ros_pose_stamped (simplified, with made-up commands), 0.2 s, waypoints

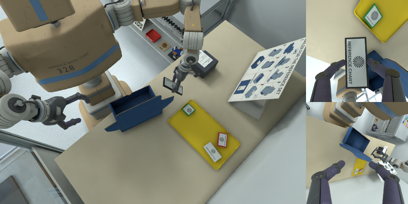R 376 -57 1229, -7 48 -87, -40 79 47, 60, tips 0 -39 146, 0 38 147. L 346 370 931, 1 -29 -96, 80 -57 18, 52, tips 0 33 146, 0 -36 146. Base. Camera 693 50 1860, -32 18 -93, 51 86 -1
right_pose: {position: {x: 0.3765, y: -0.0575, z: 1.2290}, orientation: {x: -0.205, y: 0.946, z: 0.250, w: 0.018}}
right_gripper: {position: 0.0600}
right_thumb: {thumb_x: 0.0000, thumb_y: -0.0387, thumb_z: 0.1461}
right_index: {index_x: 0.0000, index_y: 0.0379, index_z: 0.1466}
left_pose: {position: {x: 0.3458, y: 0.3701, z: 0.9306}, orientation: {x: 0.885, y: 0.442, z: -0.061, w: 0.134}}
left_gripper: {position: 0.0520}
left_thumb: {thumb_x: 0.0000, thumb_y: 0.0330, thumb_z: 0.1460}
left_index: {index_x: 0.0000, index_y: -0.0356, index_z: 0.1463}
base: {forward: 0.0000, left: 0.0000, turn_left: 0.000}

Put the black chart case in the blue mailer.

right_pose: {position: {x: 0.3776, y: -0.0589, z: 1.2286}, orientation: {x: -0.201, y: 0.948, z: 0.247, w: 0.022}}
right_gripper: {position: 0.0599}
right_thumb: {thumb_x: 0.0000, thumb_y: -0.0392, thumb_z: 0.1459}
right_index: {index_x: 0.0000, index_y: 0.0386, index_z: 0.1465}
left_pose: {position: {x: 0.3227, y: 0.2192, z: 0.9203}, orientation: {x: 0.786, y: 0.615, z: 0.059, w: -0.036}}
left_gripper: {position: 0.0371}
left_thumb: {thumb_x: 0.0000, thumb_y: 0.0156, thumb_z: 0.1419}
left_index: {index_x: 0.0000, index_y: -0.0096, index_z: 0.1402}
base: {forward: 0.0006, left: -0.0002, turn_left: 0.000}
